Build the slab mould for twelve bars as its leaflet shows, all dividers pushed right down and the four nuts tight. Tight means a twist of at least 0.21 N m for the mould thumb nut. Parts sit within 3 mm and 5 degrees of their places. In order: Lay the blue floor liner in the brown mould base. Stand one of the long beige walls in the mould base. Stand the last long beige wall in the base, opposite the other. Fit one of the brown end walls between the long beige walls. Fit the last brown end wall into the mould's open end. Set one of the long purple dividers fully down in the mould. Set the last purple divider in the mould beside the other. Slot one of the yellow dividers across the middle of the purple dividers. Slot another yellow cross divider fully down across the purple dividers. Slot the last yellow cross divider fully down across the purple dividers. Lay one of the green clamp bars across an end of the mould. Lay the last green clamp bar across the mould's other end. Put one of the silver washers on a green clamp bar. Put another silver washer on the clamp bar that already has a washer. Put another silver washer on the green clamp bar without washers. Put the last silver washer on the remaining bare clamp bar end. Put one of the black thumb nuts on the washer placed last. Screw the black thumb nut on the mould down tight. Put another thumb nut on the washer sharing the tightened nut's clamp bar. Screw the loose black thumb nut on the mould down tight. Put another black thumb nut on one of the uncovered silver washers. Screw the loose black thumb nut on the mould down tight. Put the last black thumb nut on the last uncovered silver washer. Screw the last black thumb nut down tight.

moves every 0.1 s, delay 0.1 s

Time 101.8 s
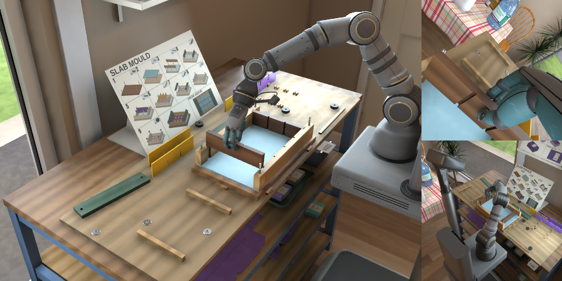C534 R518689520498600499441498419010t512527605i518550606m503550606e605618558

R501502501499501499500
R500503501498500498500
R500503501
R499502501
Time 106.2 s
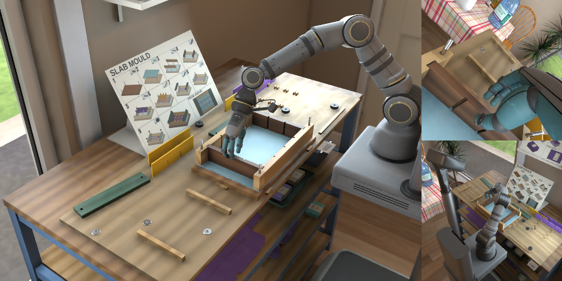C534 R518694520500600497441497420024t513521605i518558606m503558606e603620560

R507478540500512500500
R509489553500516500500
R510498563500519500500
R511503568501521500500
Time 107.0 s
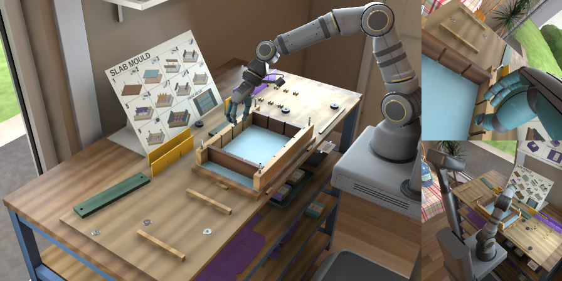C534 R523686554499600498416497446024t513521605i518558606m503558606e617612563

R512506571501522499500
R511506571501522500500
R511505571501522500500
R511505571500521500500
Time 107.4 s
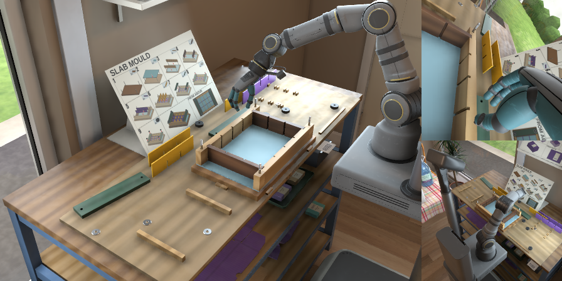C534 R527689581499600499404498472024t513521605i518558606m503558606e620613567

R511505571500521499500
R511506571501522500500
R511506570501522499500
R512506570501522500500
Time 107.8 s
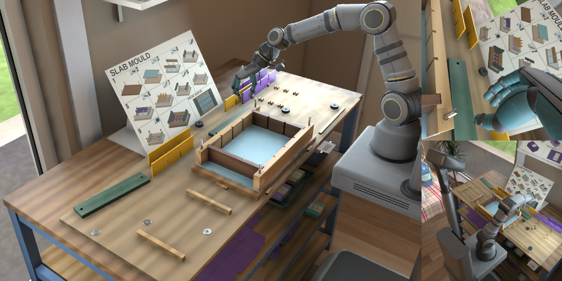C534 R531691604499600499400499497024t513521605i518558606m503558606e620615572

R511506570501522499500
R511506570501522500500
R511506570501522500500
R511506570501521500500
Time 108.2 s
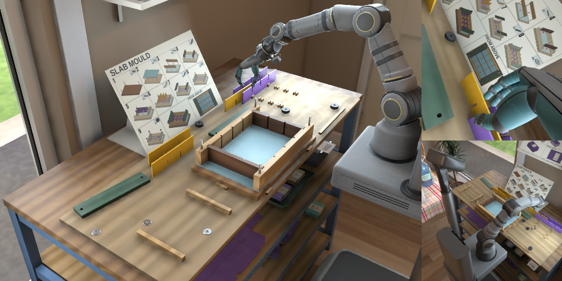C534 R535692625500600500402500519024t513521605i518558606m503558606e618619576

R511507569501521499500
R510508564501520499500
R509510555501517500500
R506510541501513500500
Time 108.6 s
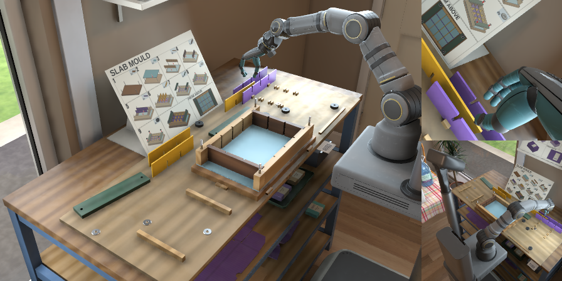C534 R539695650500600500411500545024t513521605i518558606m503558606e612629585

R504510526501508500500
R502507514
R501504506500502500500
hold
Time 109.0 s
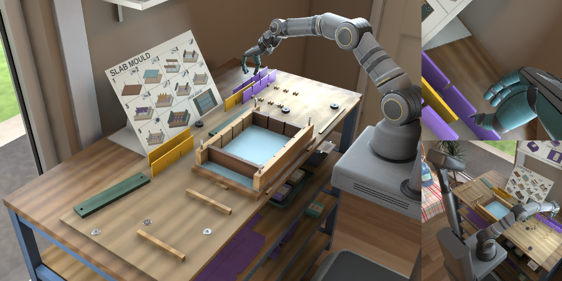C534 R540698659501600500415500553024t513521605i518558606m503558606e611634588

R500500500
hold
hold
R501502499t500503499i499497499m501498499
R501505499t500507499i499494499m501497499
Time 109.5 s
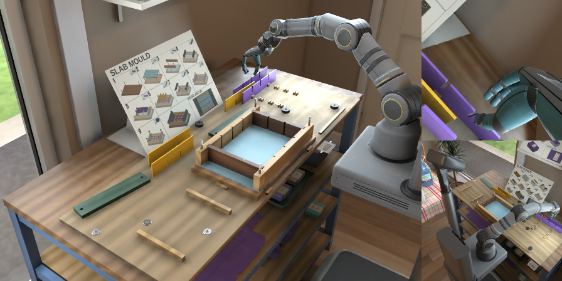C534 R540698660500600500415500553024t513521605i518558606m503558606e610634588

R501509499t500504500i500496500
R500513499t500502500i500499500m500499500
R500517499t500505499i500497499m500498500
R500518500t500500499i500499500m500501500
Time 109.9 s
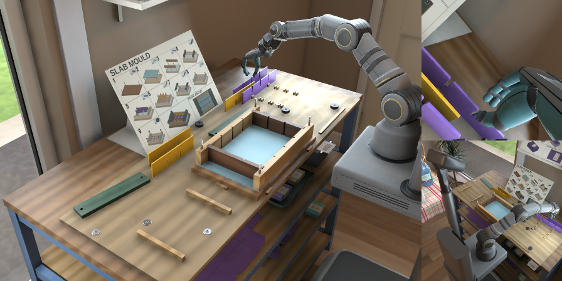C534 R540702659500600500415500553016t513526604i518554605m504555605e610635588

R501519500t500499500i500501500m500499500
R501518500i500502501
R500516500i500501500
R500512500
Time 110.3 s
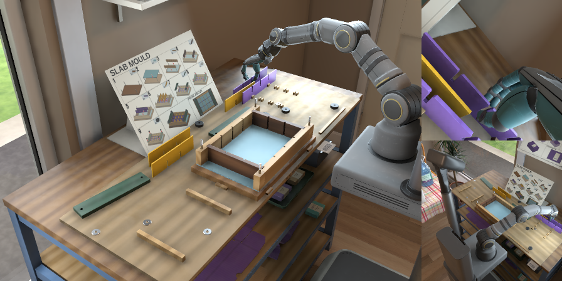C534 R540708659501600500415500553016t513526604i518554605m504554605e610637589

R500507500
hold
R500501500
hold
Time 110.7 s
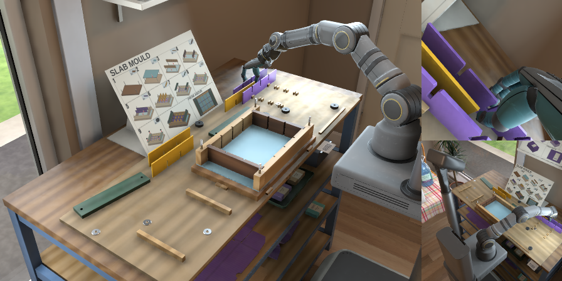C534 R540710659500600500415500553016t513525604i518554605m504554605e610637590

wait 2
Rt500504500i500496500m500496500
hold
Ri500495500m500496500
Rt500504500i500495500m500495500
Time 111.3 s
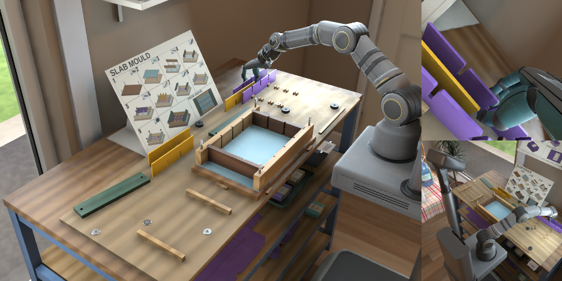C534 R540711659500600500415500553010t513528604i518550605m504551605e610637590

Ri500495500
Rt500503500i500495500m500495500
Rt500504500i500495500m500495500
Rt500499500i500499500m500495500
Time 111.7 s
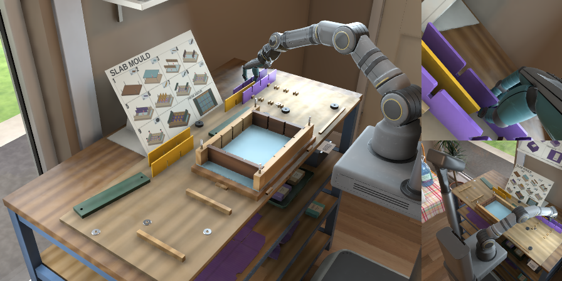C534 R540711659500600500415500553003t513531604i518546606m504547605e610637590

Rt500502499i500497498m500500499
Rt501507498i499495498m500500499
Rt501511496i499494497
Rm500499499
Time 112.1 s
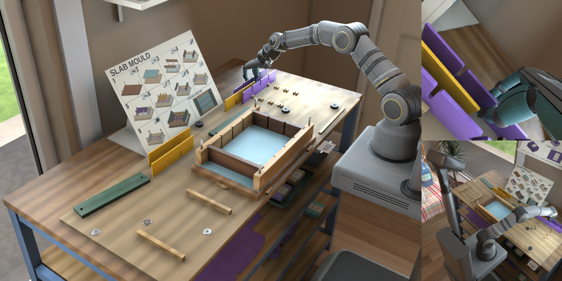C534 R540711659500600500415500553001t513531604i518545605m504545605e610637590

Ri500493497m500497499
Rt500508498
hold
hold
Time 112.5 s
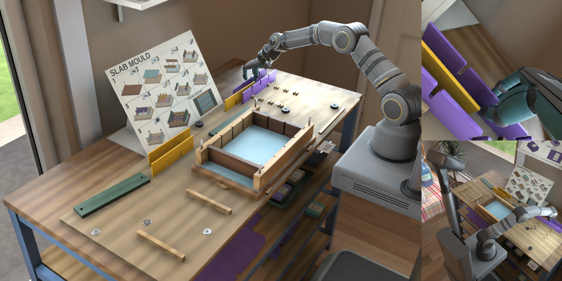C534 R540711659500600500415500553000t513532604i518545605m504545605e610637590

hold
Rt501508497
Ri499495499
Ri499495498
Ri499494498
Rt500508497
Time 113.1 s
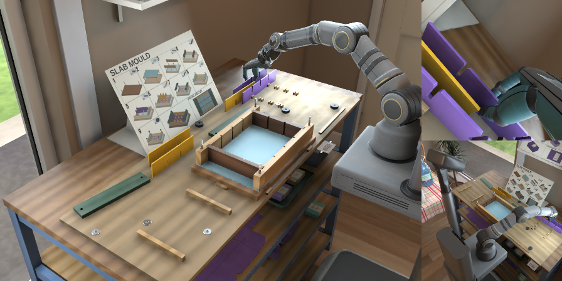C534 R540711659500600500415500553000t513532604i518545606m504545605e610637590

hold
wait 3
R501498500
R501495500
R501491500
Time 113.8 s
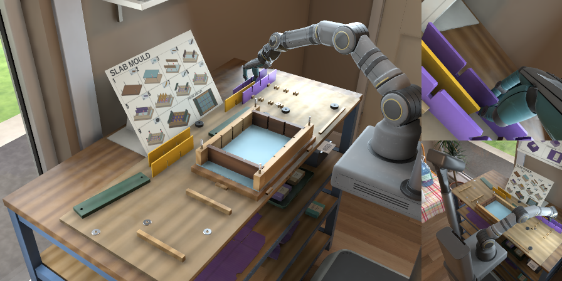C534 R540710659500600500415500553000t513532604i518545606m504545605e610637590

R500486500
R500477500
R500466500
R500456500
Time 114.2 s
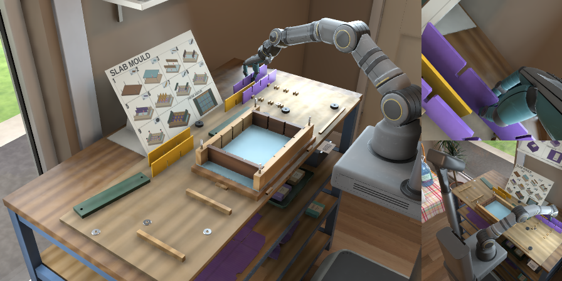C534 R540704659500600500415500553000t513532604i518545606m504545605e610635588

R500450498
R500452491
R501457482
R501469467
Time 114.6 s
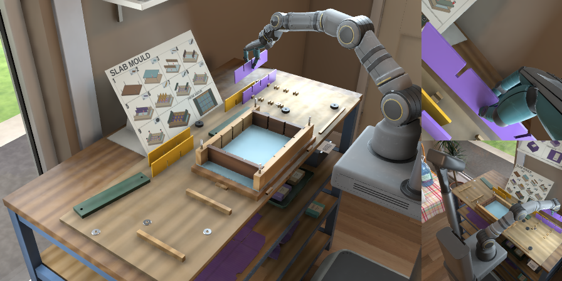C534 R540690657500600500415500553000t513532604i518545606m504545605e611631586

R501479454
R501489442
R502494436
R502497432
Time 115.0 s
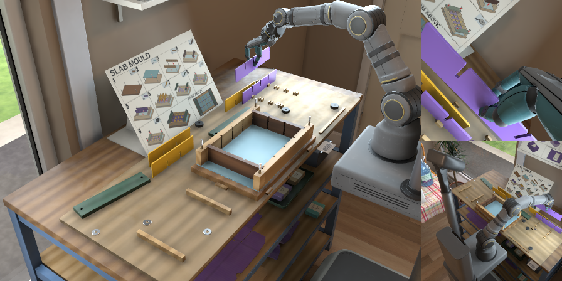C534 R541683639500600501415500553000t513532604i518545606m504545605e616617572

R502498431
R502498431
R502498431
R502498432
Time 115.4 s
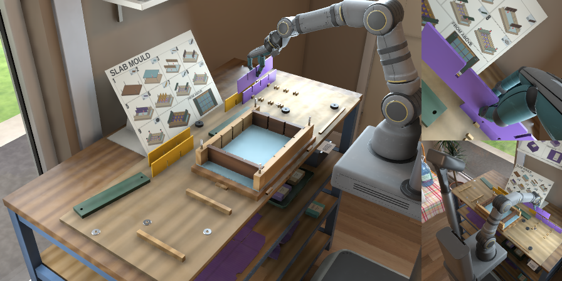C534 R541682616500600501415500553000t513532604i518545606m504545605e622609558

R501498432
R501498432
R501498431
R502498431
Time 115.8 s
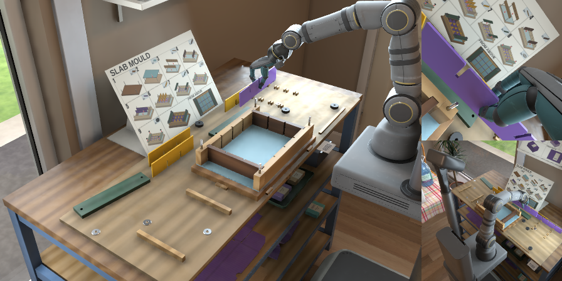C534 R541682593500600501415500553000t513532604i518545606m504545605e630605549

R502498431
R502498432
R501498432
R501498432
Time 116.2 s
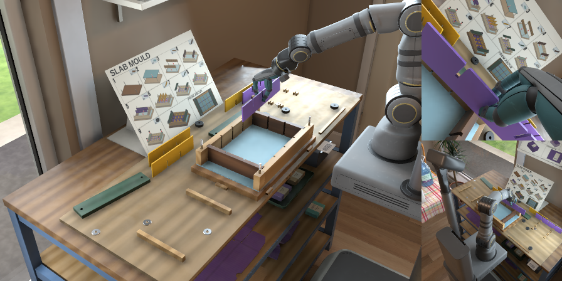C534 R542681569500600501415500553000t513532604i518545606m504545605e636604543

R501499433
R501503439
R501508447
R501515460
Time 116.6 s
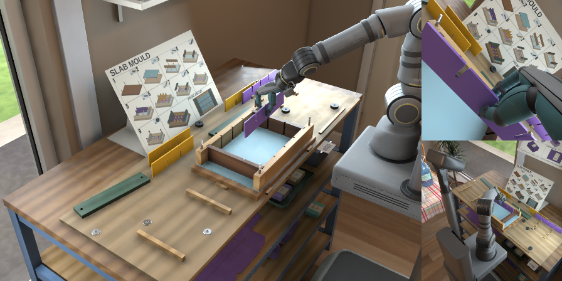C534 R542682548500600501415500553000t513532604i518545606m504545605e638604541

R501520473
R501520486
R500517495
R500510499
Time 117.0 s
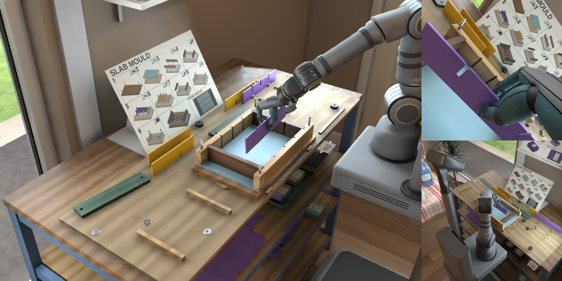C534 R542688541500600500416500553000t513532604i518545606m504545605e634604541

hold
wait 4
R500499502
R499499503
hold
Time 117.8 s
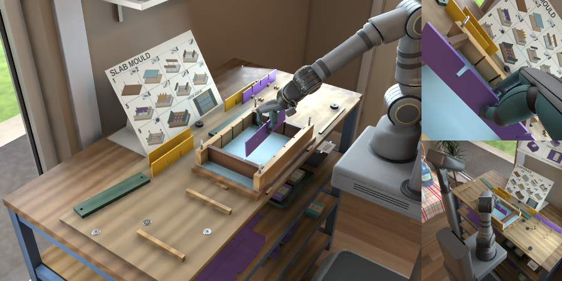C534 R542690541500600500415500553000t513532604i518545606m504545605e633604541

hold
hold
hold
R501500500503503505500
R501501500505505509500
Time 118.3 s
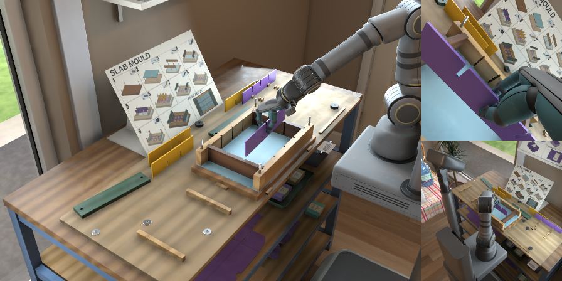C534 R542689541500600500415500553000t513532604i518545606m504545605e633604541

R501502499505504509500
R501503500
R500505500
R500505501
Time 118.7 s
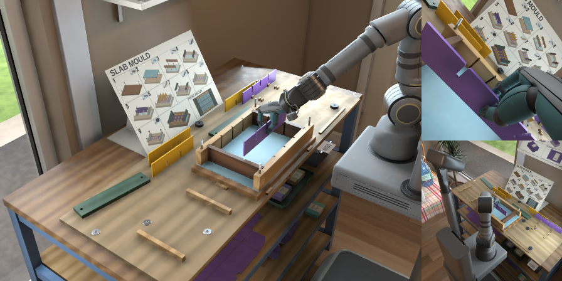C534 R542690541492600505418490557000t513532604i518545606m504545605e634604541

R500505501
R500504501
R501503502
R501502502
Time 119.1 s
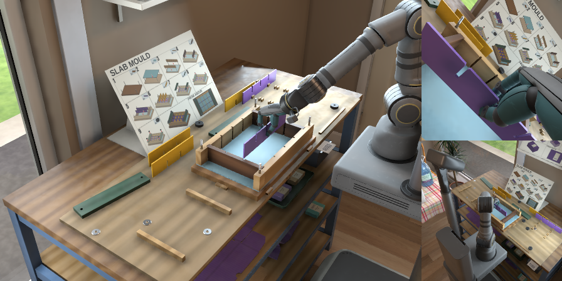C534 R542692541492600505418490557000t513532604i518545606m504545605e633604541

R501502503
R501503502
R500504501501500499500
R500504500
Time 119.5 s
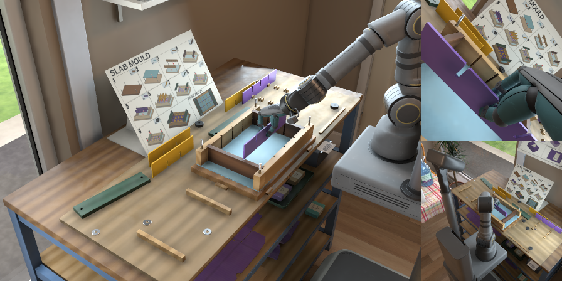C534 R542693542492600505418490557000t513532604i518545606m504545605e632605541

R499502500501500499500
hold
hold
hold
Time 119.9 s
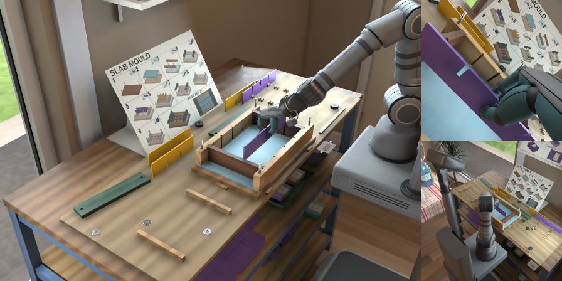C534 R542694541493600507418490556000t513532604i518545606m504545605e631605541

R500504501
R500508501
R500515501
R500518501
R501519501
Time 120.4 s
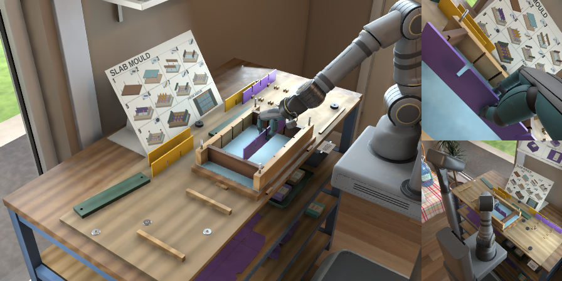C534 R542697541493600507418490557000t513532604i518545606m504545605e628605541

R501518501
R500515501
R500512501
R500508501
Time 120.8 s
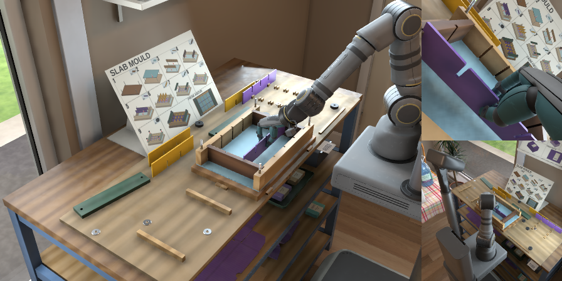C534 R542703541493600507418490556000t513532604i518545606m504545605e624606542

R500505501
R500503501
hold
hold
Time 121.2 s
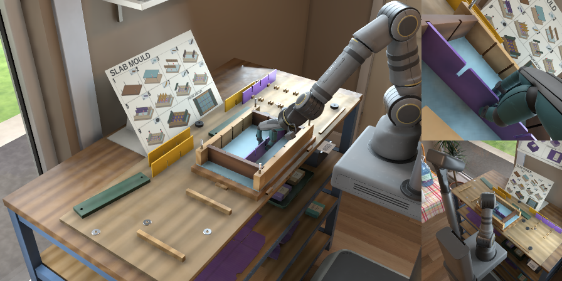C534 R542705541493600507418490556000t513532604i518545606m504545605e623607542

hold
Rt501504499i500497499m500499499
Rt500499500i500499500m500499500
Ri500501500m500501500
Rt500498500i500502500m500502500
Rt500498500i500503500m500503500
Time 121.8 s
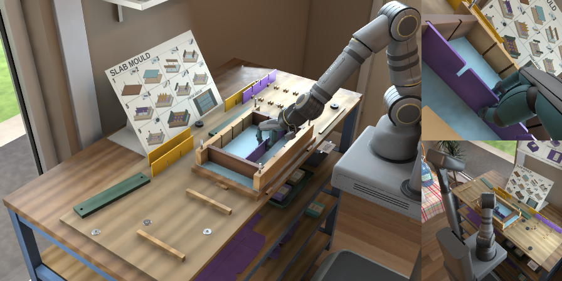C534 R542705541493600507418490556003t513530604i518546606m504546605e623607542

Rt500497500i500503500m500503500
Rt500494500i500507500m500507500
Rt500496500
hold
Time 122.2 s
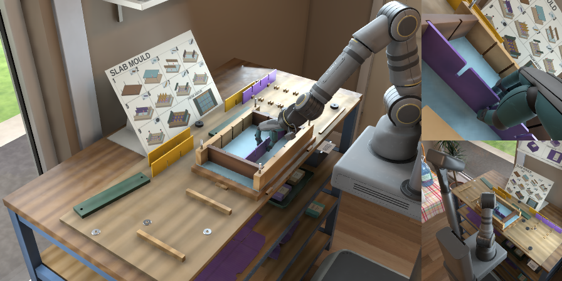C534 R542705541493600507418490556013t513526604i518552606m504552605e623607542

hold
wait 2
R500497501
R500492501
R500483501
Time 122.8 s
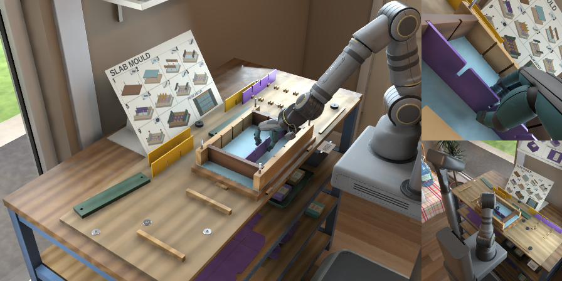C534 R542704541493600507418490556016t513525604i518554606m504554605e624606542

R500472501
R501462501
R501453502
R501453508
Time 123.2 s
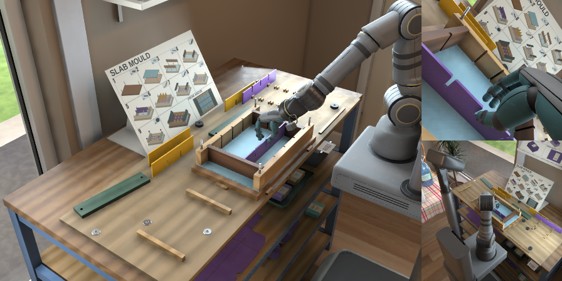C534 R542693541493600507418490557016t513525604i518554606m504554605e632605541

R501459518
R501472532500500499500
R502485546
R503496558499500499500
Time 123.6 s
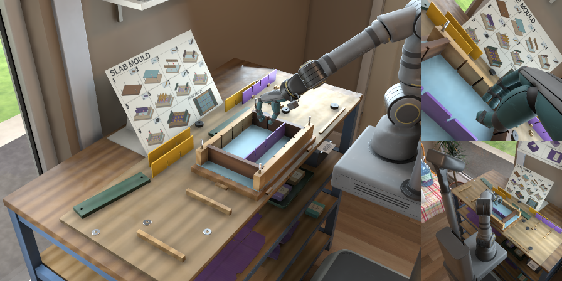C534 R543682550493600506418491556016t513525604i518554606m504554605e639604540

R504503565499500499500
R504506569499499499500
R504507570499499499500
R504507570499499499500
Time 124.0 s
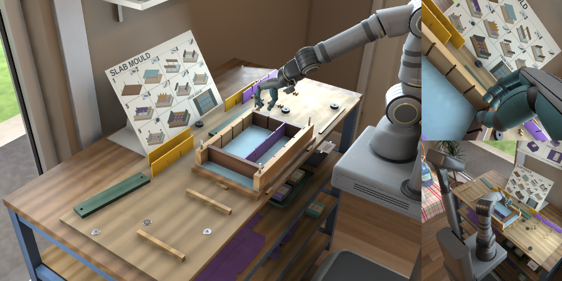C534 R544684571495600505417493556016t513525604i518554606m504554605e639604543

R504507570499499499500
R504507570499499498500
R504507571
R504507571
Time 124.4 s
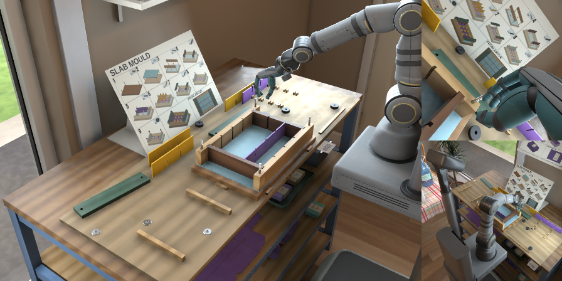C534 R545686594497600503417496555016t513525604i518554606m504554605e632605548

R504508571500499499500
R504508570499499499500
R504508569
R504507569499499499500
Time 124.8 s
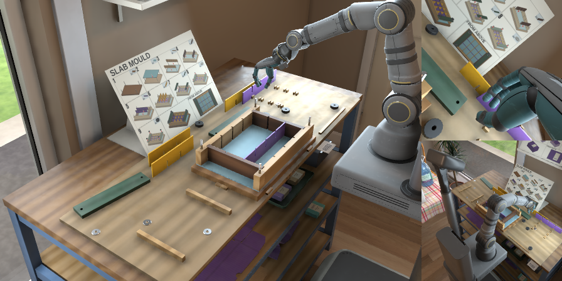C534 R547689618498600502416498555016t513525604i518554606m504554605e624608558

R504507569
R504509568499499499500
R504511565
R504514556
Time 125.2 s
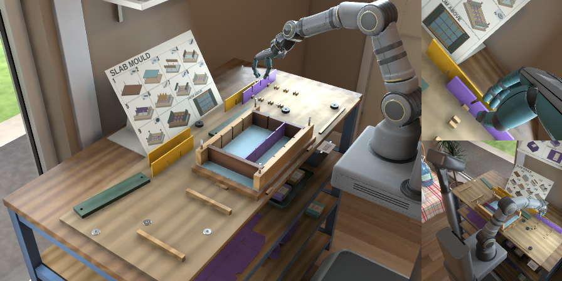C534 R548692641500600500416500554016t513525604i518554606m504554605e618616573

R504516545500500500500
R502517530
R501515517
R500511507
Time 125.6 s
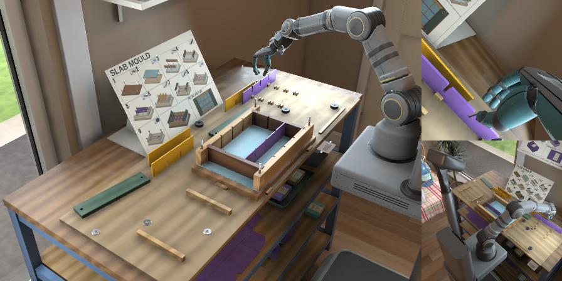C534 R549697653500600500416500554016t513525604i518554606m504554605e616624582

R500506502
hold
hold
hold
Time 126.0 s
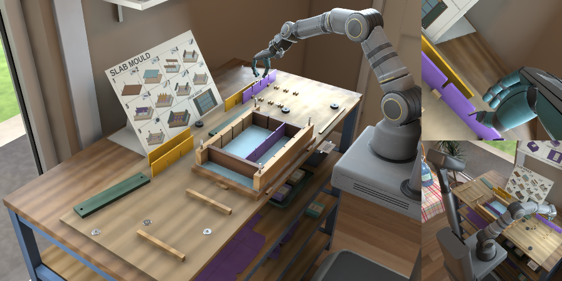C534 R549699653500600500416500554016t513525604i518554606m504554605e616624582

hold
hold
hold
R500500499
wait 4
R501502500
R500505499
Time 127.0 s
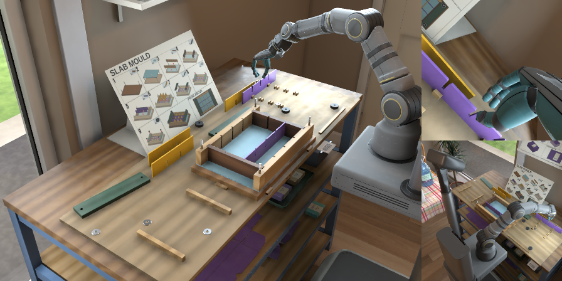C534 R549699653500600500416500554016t513525604i518554606m504554605e616624582

R500509499
R500513499
R500516500
R500518500
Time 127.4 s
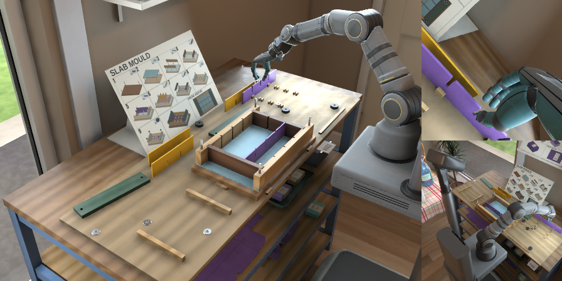C534 R549703653500600500416500554016t513525604i518554606m504554605e616625583

R500518500
R500518500
R500515500
R500512500
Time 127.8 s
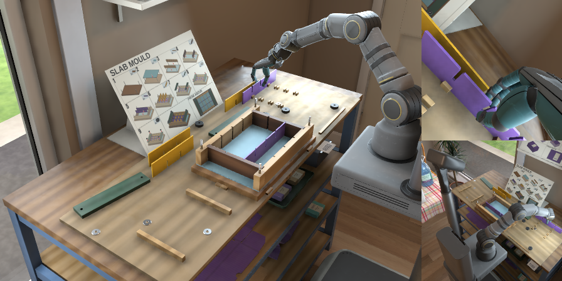C534 R549709653500600500416500554016t513525604i518554606m504554605e615627585

R500507500
hold
hold
hold
